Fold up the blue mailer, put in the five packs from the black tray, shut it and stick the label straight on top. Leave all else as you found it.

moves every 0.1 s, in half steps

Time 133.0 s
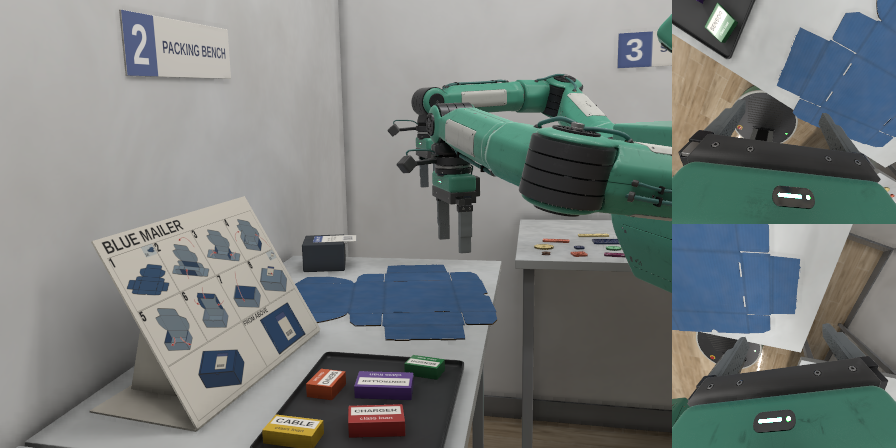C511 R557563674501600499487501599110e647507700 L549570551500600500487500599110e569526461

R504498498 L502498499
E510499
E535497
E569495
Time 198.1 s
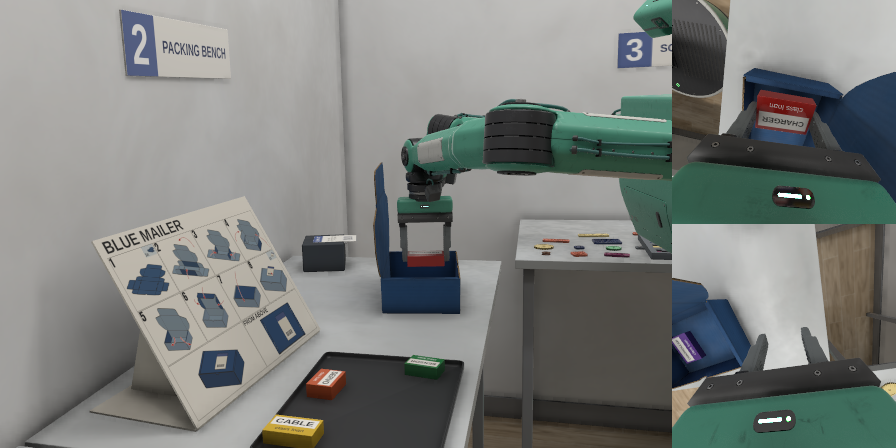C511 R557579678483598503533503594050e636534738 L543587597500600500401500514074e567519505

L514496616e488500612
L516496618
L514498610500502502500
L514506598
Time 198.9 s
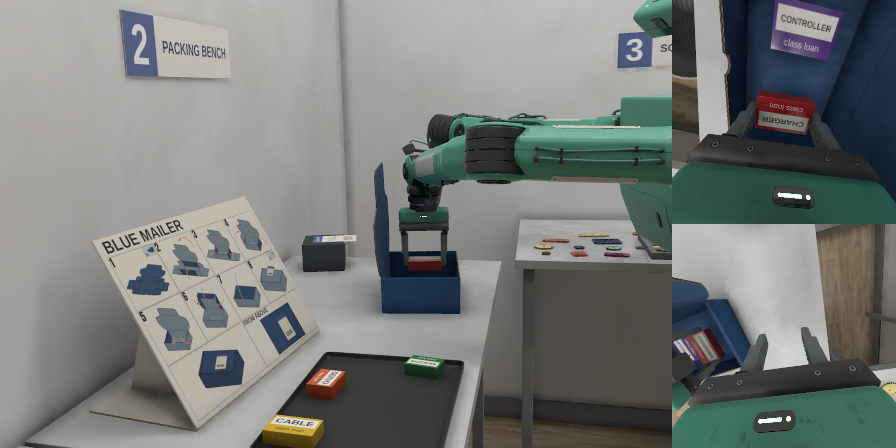C511 R557579677483598503533503594050e635534738 L547602630500600500401500515074e566527540

L502574498
L502550498502500500519
L500524496
hold
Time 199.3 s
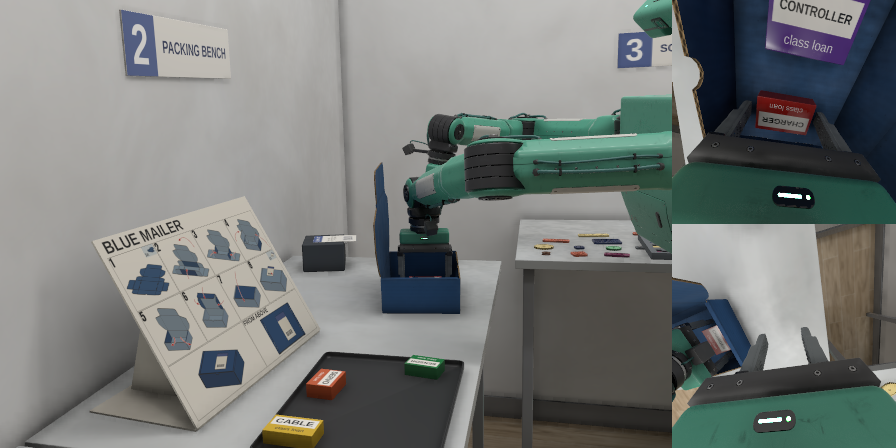C511 R557579677483598503533503594050e636534738 L547612630500600500401500515093e566534541

L500498498500500502500
hold
hold
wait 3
L502498494
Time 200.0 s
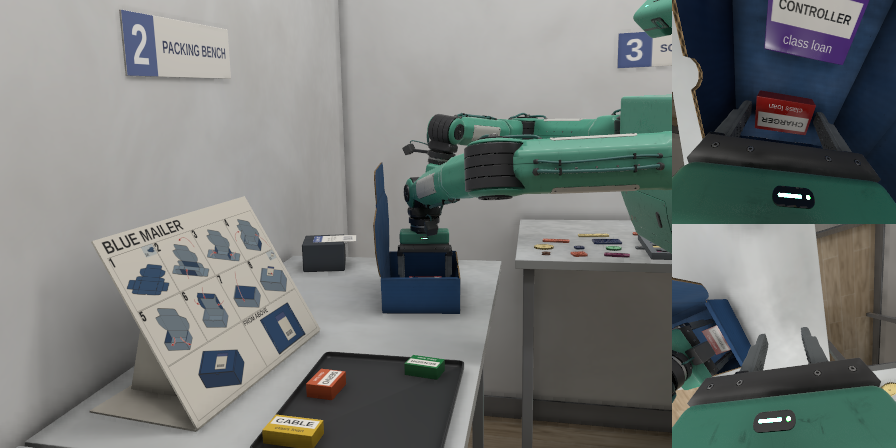C511 R557579677483598503533503594050e635534738 L546611630500600500401500515093e566534541

hold
hold
hold
L502448498
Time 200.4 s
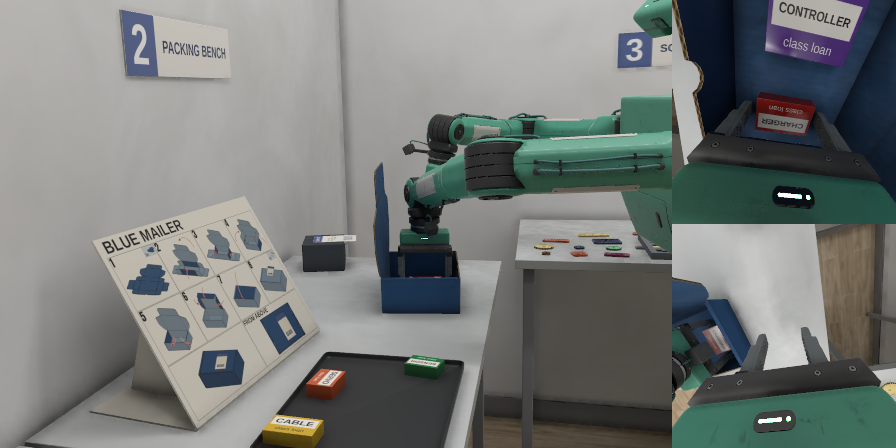C511 R557579677483598503533503594050e635534738 L546612629500600500401500515093e566534540

L502400498500500500474
L502388492
L502404480500496500500
L496440446500488500500
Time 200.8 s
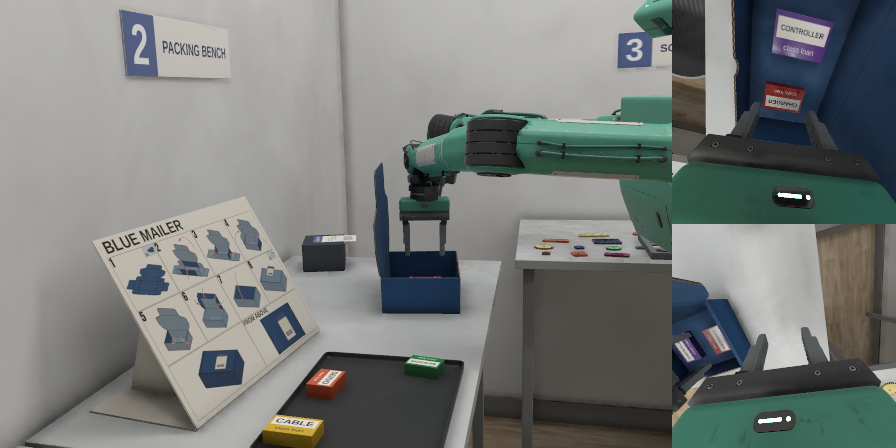C511 R557579677483598503533503594050e635534738 L546591627499600500401499514067e566522536

L490472410500482498500
L488492382500476498500e498484394
L487498372500474500500
L487500370500472500500
